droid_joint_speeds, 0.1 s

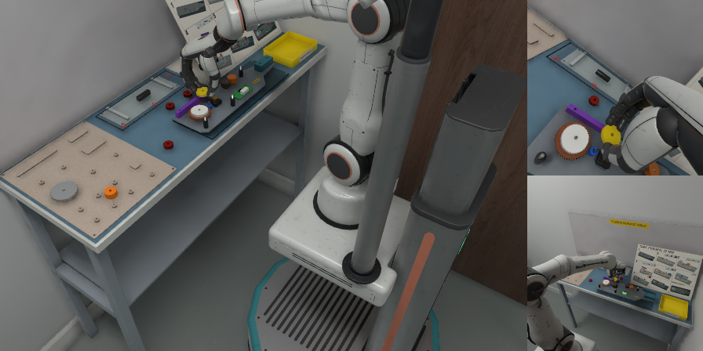R joints 11 -6 122 5 33 -29, 570 -55 69, 0 0 -100, 100 -1 0, 30, tips 21 41 176, 34 91 178, 9 92 177, -14 59 81, -31 59 73. Torso joints 384. Base. Camera -232 810 872, 40 -59 -70, -83 -56 0

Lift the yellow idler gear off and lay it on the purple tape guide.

[0.03, 0.19, -0.11, 0.09, -0.08, -0.07, 0.89, 0.000, 0.000, 0.000, 0.000, 0.000, 0.000, 0.000, 0.000, 0.000, 0.003, 0.016, -0.016, -0.005, 0.009, -0.004, 0.000, 0.000, 0.000, 0.00]
